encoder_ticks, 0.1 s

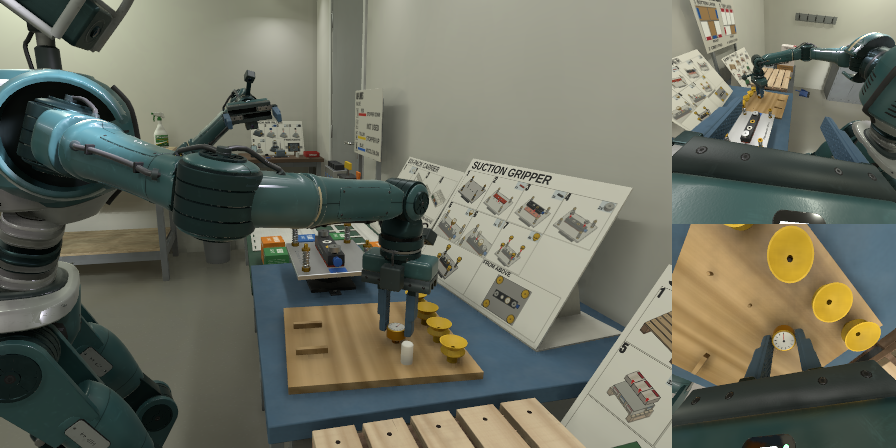R joints 72 62 -80 80 -97 83 -19, 493 -425 43, 0 0 -100, 59 -81 0, 31. L joints 51 38 -19 98 -55 85 -53, 434 126 351, -15 -96 -22, -97 18 -14, 110. Torso joints 406. Base. Camera 106 -963 386, 44 86 -26, 89 -45 1
2862,2756,1140,2955,942,2988,1832,31,2630,2483,1835,3164,1426,3020,1447,110,406,0,0,2048

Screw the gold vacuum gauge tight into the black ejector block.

2864,2757,1141,2957,942,2991,1833,24,2630,2483,1835,3164,1426,3020,1446,110,406,0,0,2048
